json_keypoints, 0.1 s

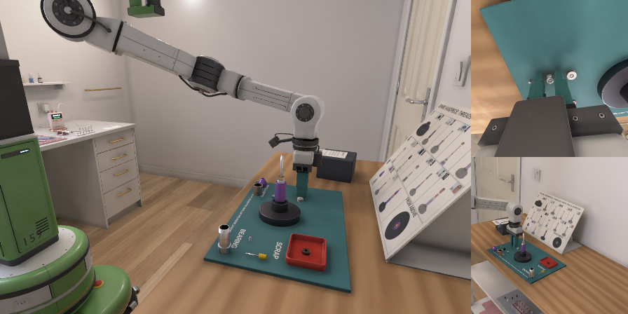R 915 141 23, 0 0 -100, 0 -100 0, 19. Base. Camera 965 -584 340, -31 90 -29, 95 32 0
{"arm": {"points": [914.6, 140.7, 143.0, 914.6, 160.1, 23.0, 914.7, 121.3, 23.0]}, "base": [0.0, 0.0, 0.000]}

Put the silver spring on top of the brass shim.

{"arm": {"points": [914.5, 140.8, 143.0, 914.6, 154.0, 23.0, 914.7, 127.3, 23.0]}}
